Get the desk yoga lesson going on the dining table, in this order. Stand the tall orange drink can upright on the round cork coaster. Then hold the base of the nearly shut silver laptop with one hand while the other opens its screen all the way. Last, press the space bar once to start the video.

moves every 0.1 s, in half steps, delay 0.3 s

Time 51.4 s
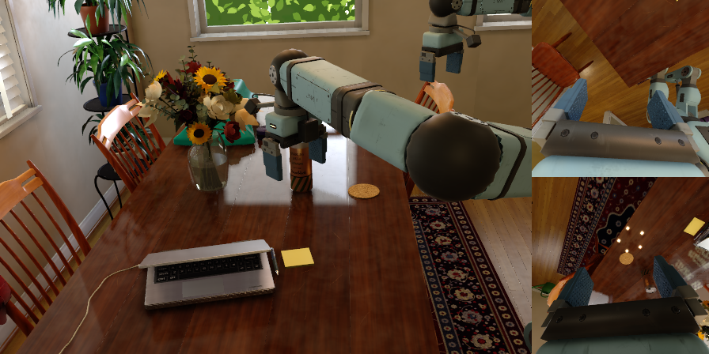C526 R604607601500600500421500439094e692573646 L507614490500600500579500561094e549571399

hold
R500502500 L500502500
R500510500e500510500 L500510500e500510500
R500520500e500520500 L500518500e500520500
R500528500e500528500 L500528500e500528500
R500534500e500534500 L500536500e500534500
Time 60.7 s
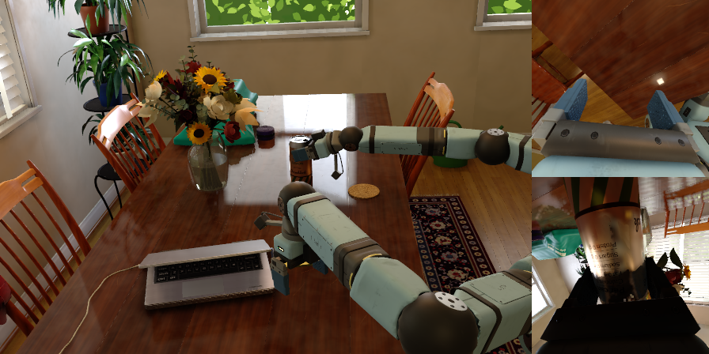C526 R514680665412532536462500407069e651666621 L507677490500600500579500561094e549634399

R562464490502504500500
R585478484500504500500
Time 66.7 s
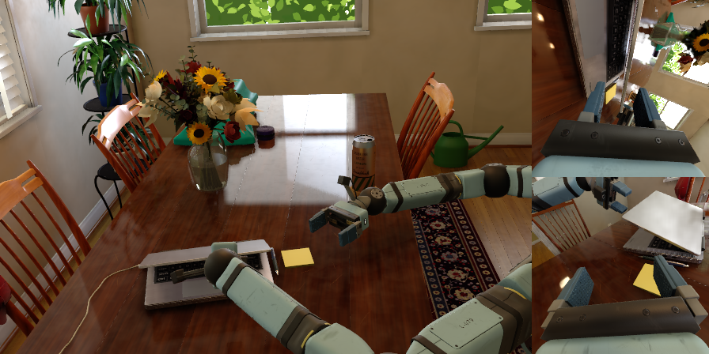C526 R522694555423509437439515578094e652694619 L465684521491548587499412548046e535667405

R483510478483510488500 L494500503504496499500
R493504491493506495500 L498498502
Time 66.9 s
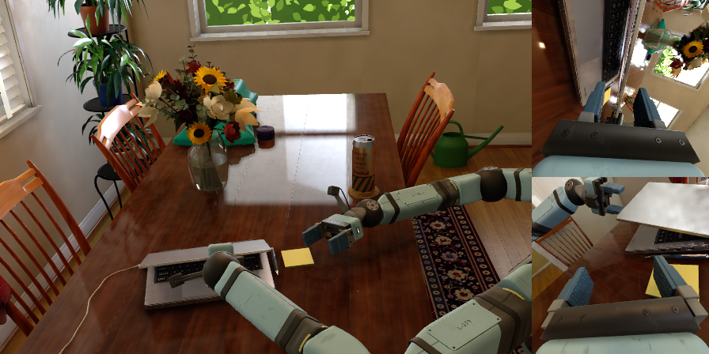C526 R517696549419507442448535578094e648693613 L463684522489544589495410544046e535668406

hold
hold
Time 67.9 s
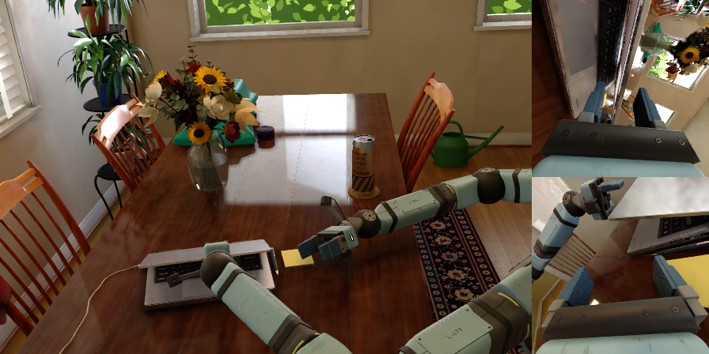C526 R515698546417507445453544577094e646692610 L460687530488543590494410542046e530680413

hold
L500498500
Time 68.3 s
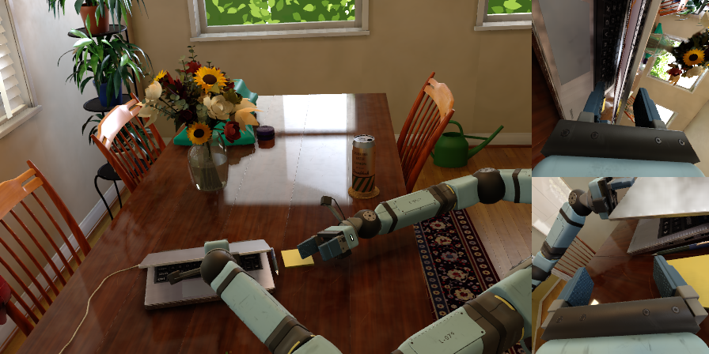C526 R515698546417507445453544577094e646692610 L460689534488543590494410542046e529684417

L500500500500500500460
L500500500500500500473
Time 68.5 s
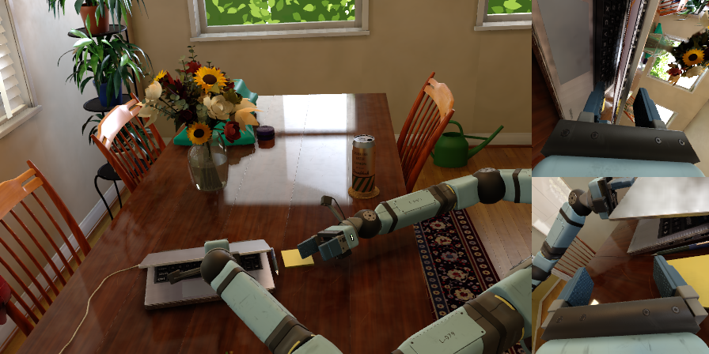C526 R515698546417507445453544577094e646692610 L460689534488542590494409542046e529684417

hold
hold
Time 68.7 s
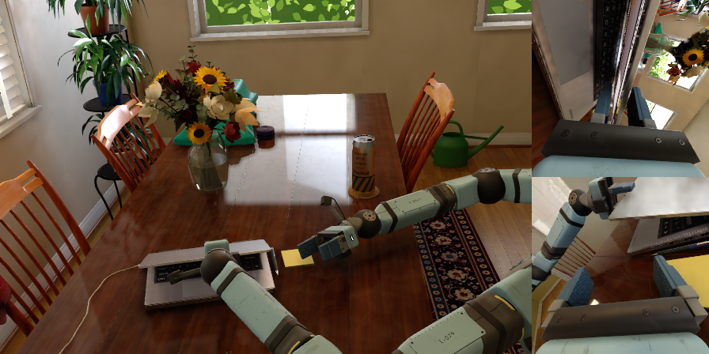C526 R515698546417507445453544577094e646692610 L460689534488542590494409542006e529684417

hold
L502500502500498500500
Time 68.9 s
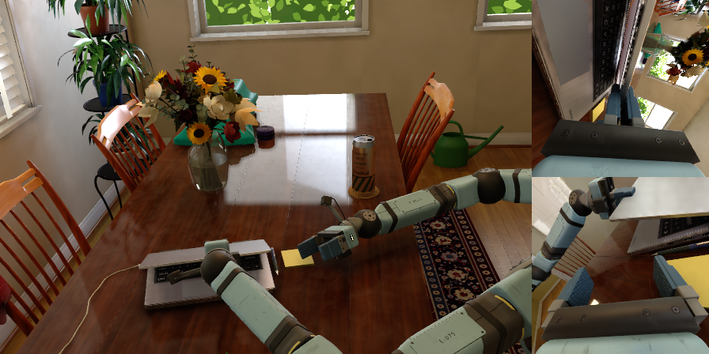C526 R515698546417507445453544577094e646692610 L460689534488542590494409541006e529684417

L505500505498494500500
L511500509498488500500
L517502512498484500500
L516502514498484498500
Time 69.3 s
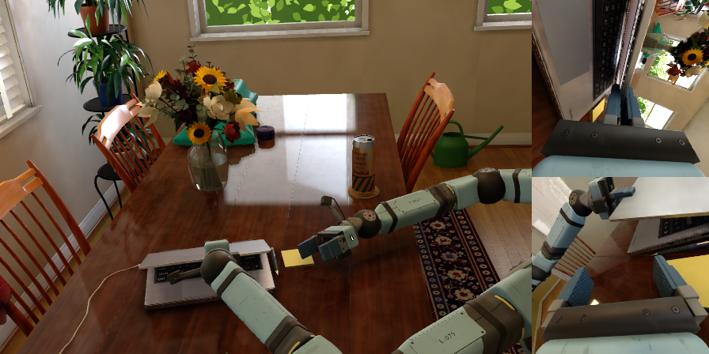C526 R515698546417507445453544577094e646692610 L460689534488542590494409541006e529684417

L516502514500484498500
L516502514500484498500
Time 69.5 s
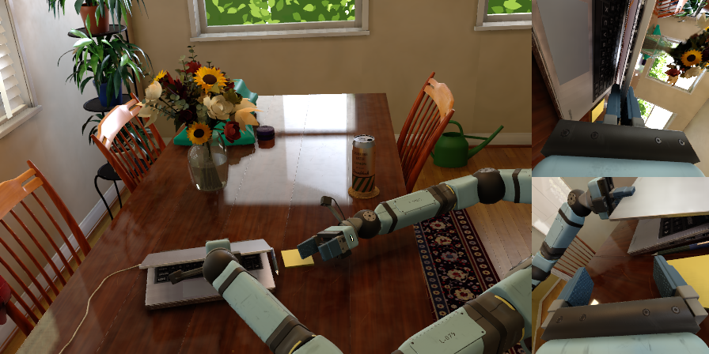C526 R515698546417507445453544577094e646692610 L461689535483542589493409541006e529682415

L518502514500484496500
L518502514499484496500
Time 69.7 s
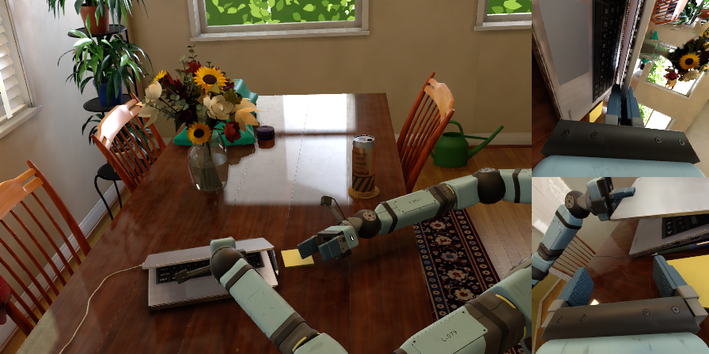C526 R515698546417507445453544577094e646692610 L462689536479542588491409541006e530681414

L519500512499486494500
L519502512501484494500
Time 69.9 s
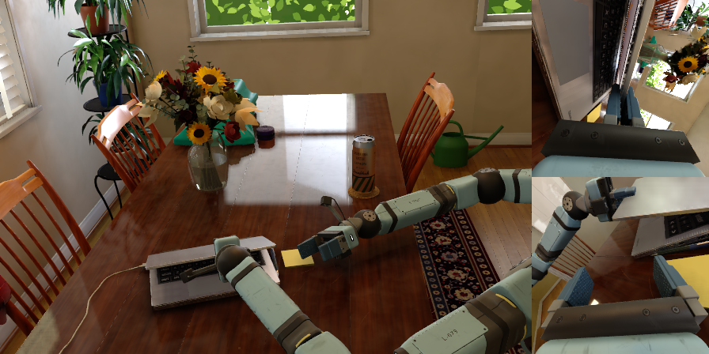C526 R515698546417507445453544577094e646692610 L463689538473541587490409540006e530680414

L518500514501484494500
L518500514501484494500
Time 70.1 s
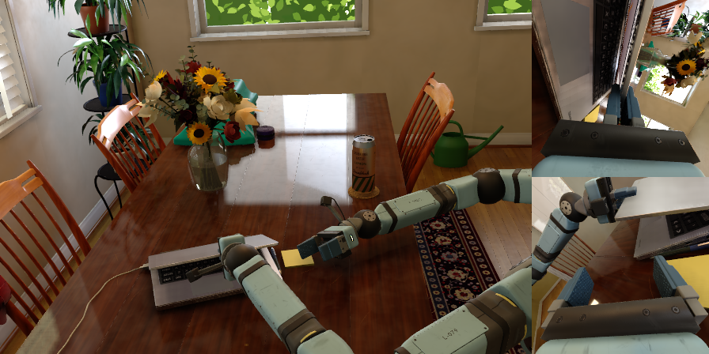C526 R515698546417507445453544577094e646692610 L465689539469542586488409540006e530680413

L519500512501484492500
L519500512501484492500
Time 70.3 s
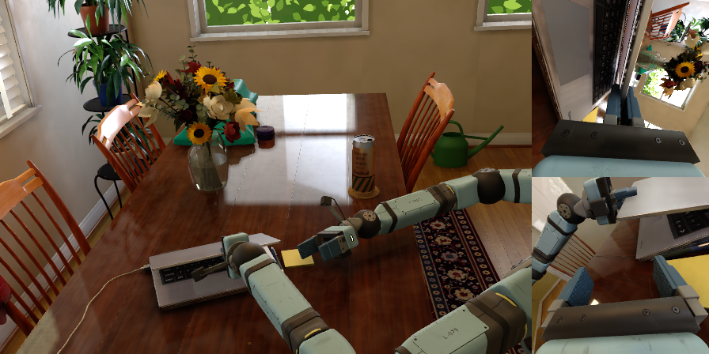C526 R515698546417507445453544577094e646692610 L466689540465541584487409539006e530679414

L518500514501484492500
L518500514501484490500
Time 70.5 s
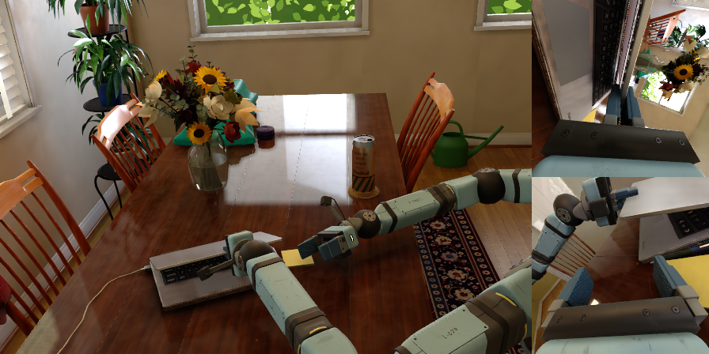C526 R515698546417507445453544577094e646692610 L468689541460541582485409539006e530680414

L521500513503484490500
L517500510503486490500
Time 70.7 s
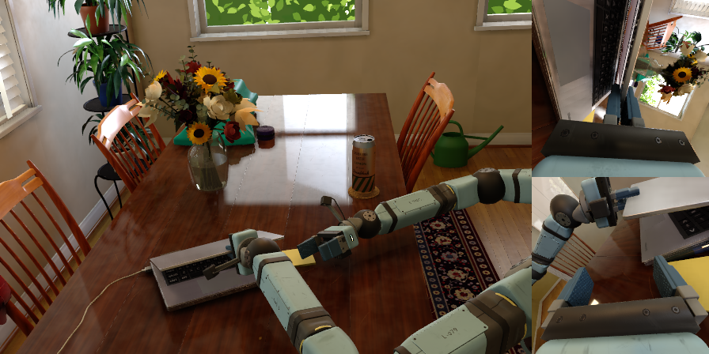C526 R515698546417507445453544577094e646692610 L469689542456541580484409538006e530680414

L513498508503490490500
hold
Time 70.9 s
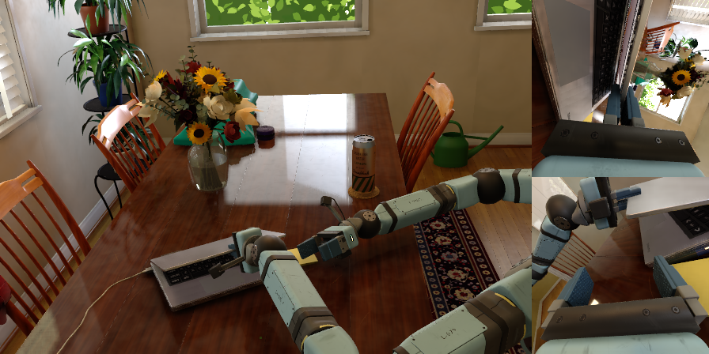C526 R515698546417507445453544577094e646692610 L471689543452541577482409538006e529681415

hold
hold
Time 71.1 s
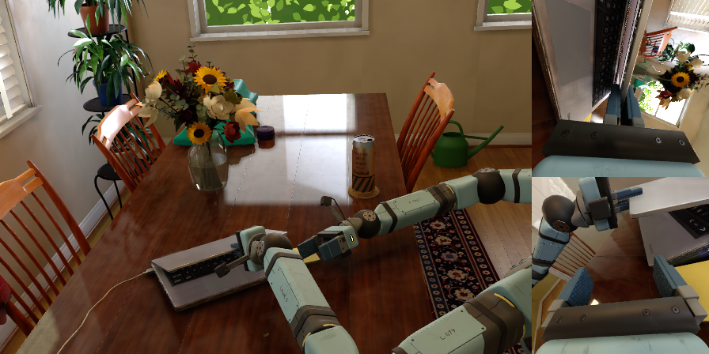C526 R515698546417507445453544577094e646692610 L472689544449541575481409537006e529682416

hold
hold
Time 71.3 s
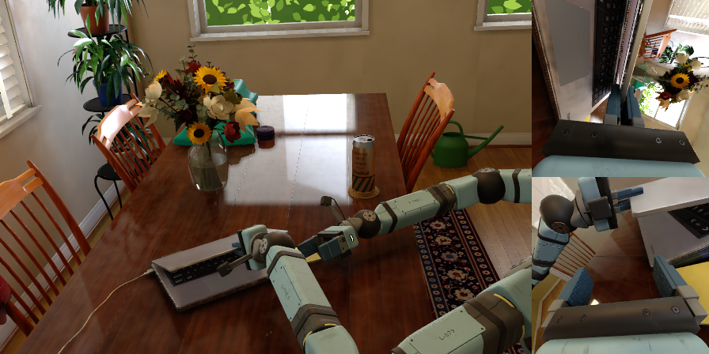C526 R515698546417507445453544577094e646692610 L472689545449541575481409537006e529682416

hold
hold
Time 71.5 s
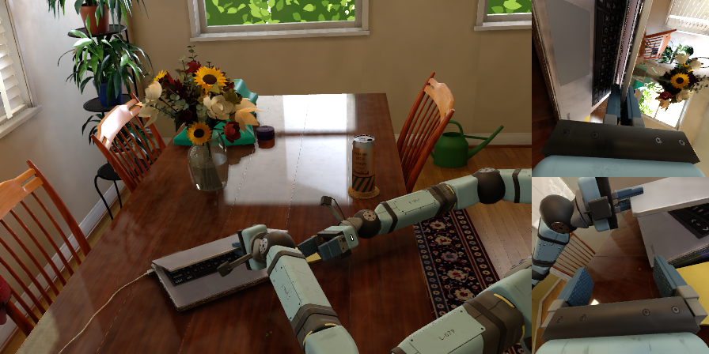C526 R515698546417507445453544577094e646692610 L472689545449541575480409537006e529682416

hold
hold
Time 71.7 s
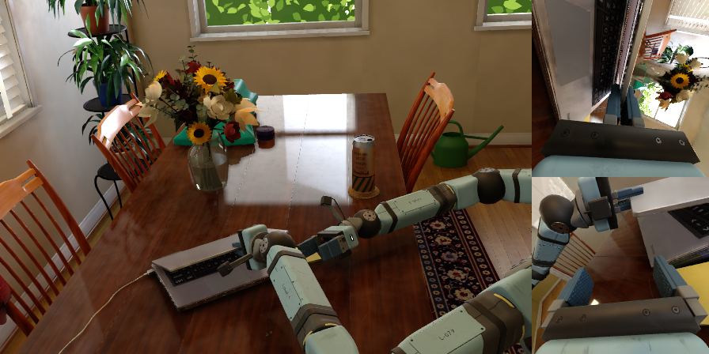C526 R515698546417507445453544577094e646692610 L472689545449542575480409537006e529682416

R494500497 L502500498502498496540
R487500492 L498500498500500498500
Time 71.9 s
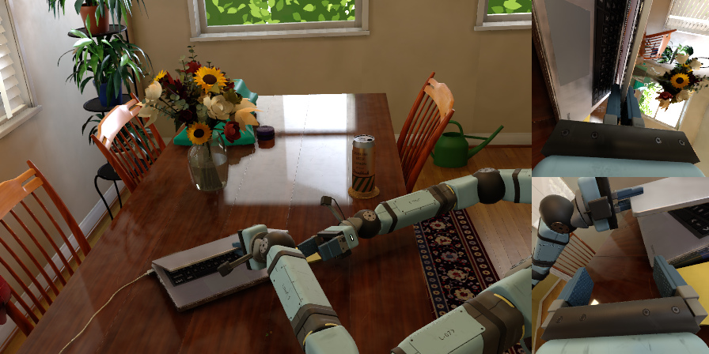C526 R515698546417507445453544577094e646692610 L472689545448542575480409537006e529682416

R479502487498500500500 L498500498500500498500
R473504489 L498498498500502498500
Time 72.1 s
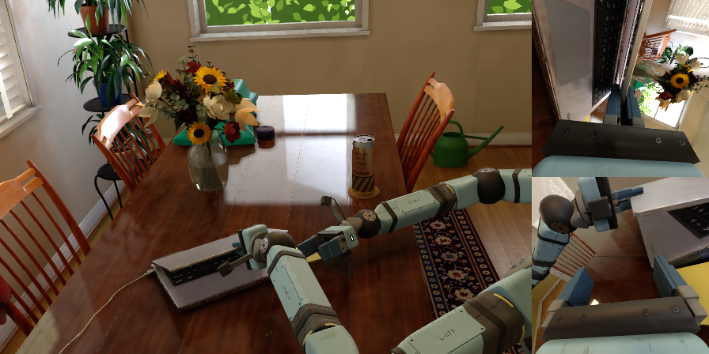C526 R514698546417507445453544577094e645692610 L472689545448541575481409537006e529682416

R473504487 L500496500500506496500
R479504489 L502490498502510496500
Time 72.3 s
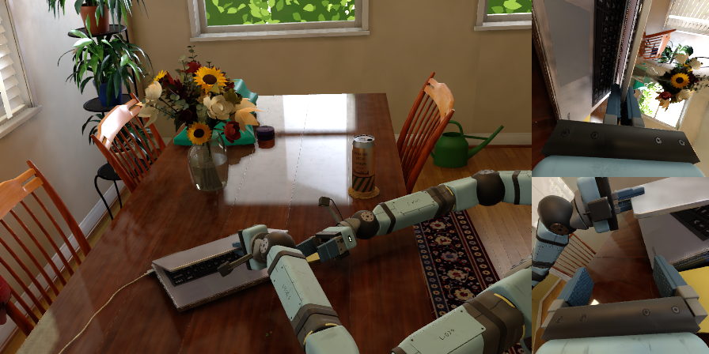C526 R512698545417507445453544576094e644693607 L472689544448541575481409537027e529682416

R487504494 L502488498502512496500
R492502497 L500488498503512494500
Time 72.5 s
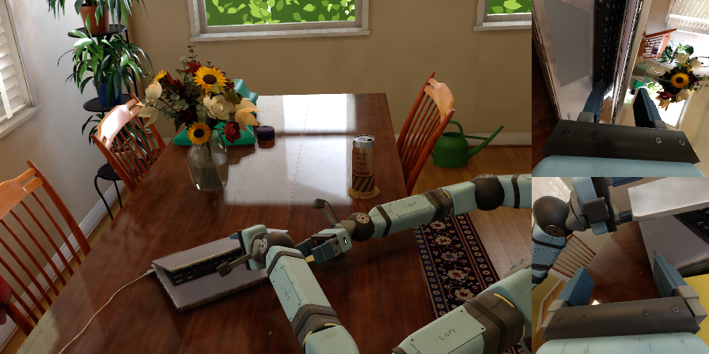C526 R509699543417507445453545576094e642694603 L472689544451542576480409537046e529682416

L500492500502508496500
hold
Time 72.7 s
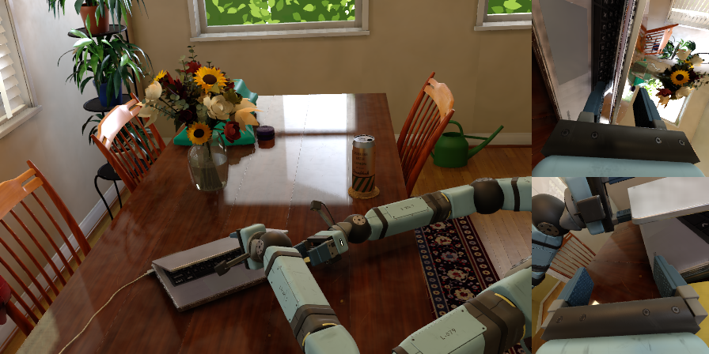C526 R507699542417507445453545576094e641695600 L472687544455542579481409537046e529681415

L500500500
hold
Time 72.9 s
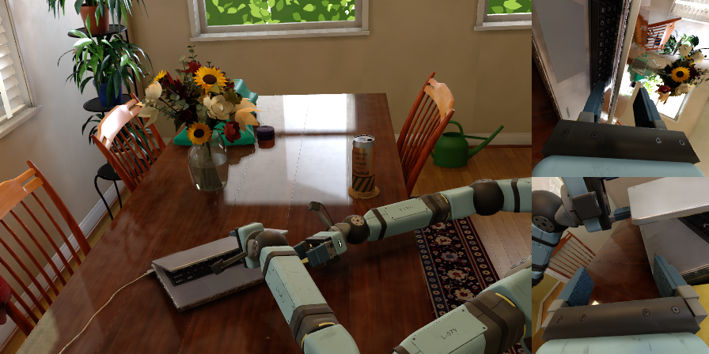C526 R507699542417507445453544576094e640695600 L472686544458541581481409537046e529680415

R500502500
R500508500
R500512500
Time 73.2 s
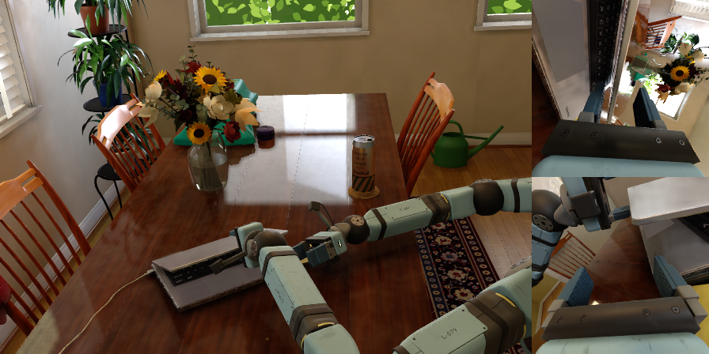C526 R507699542417507445453544576094e640695600 L472686544458541581481409537046e529680415

R500514500
hold
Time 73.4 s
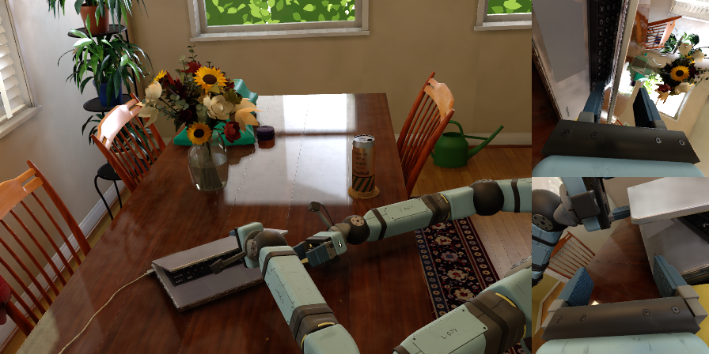C526 R507699542417507445453544577094e640696600 L472686544458541581481409537046e529680415

hold
L498498502
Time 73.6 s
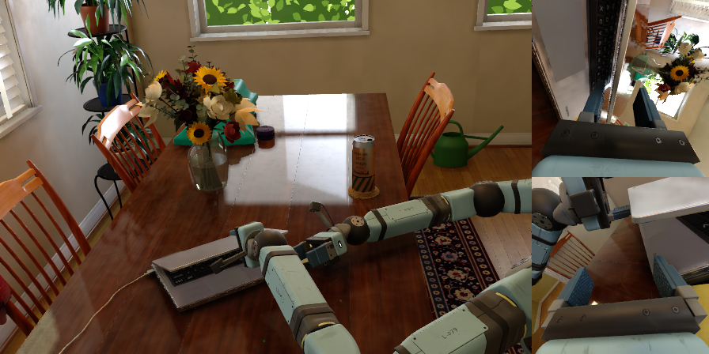C526 R507700542417506445453543577093e640697599 L472686544458541581481409537046e529680415

L497490506
L495478511
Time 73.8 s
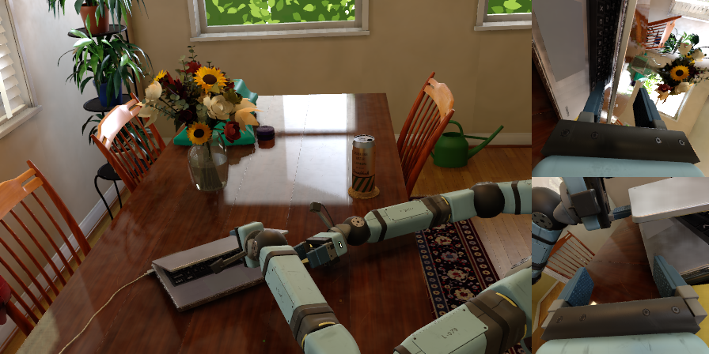C526 R507700542417506445453543577093e641697599 L472686544458541581481409537046e529680415

L490466519
L484450530500496500500
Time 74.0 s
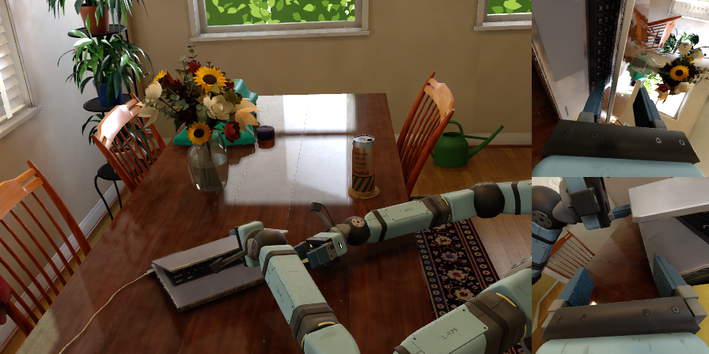C526 R507700542416506445452543577093e641697599 L472685545458541581481409537046e529681416

L477436541500494500500
L472434551500496500500e470526581
